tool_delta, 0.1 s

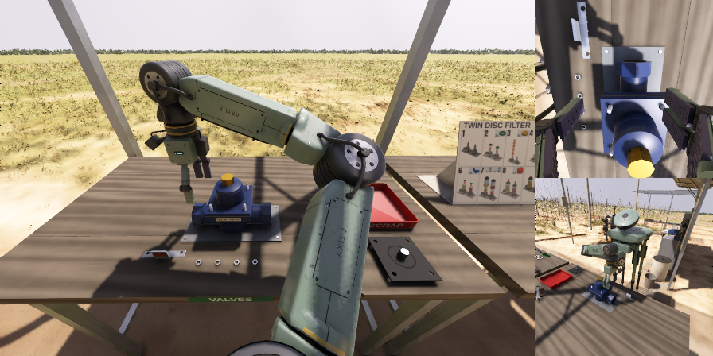R -185 293 374, -1 100 0, -1 0 100, 97. Base. Camera 465, 0 58 81, 100 0 0

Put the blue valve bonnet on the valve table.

R448517472500499500500 B500500500
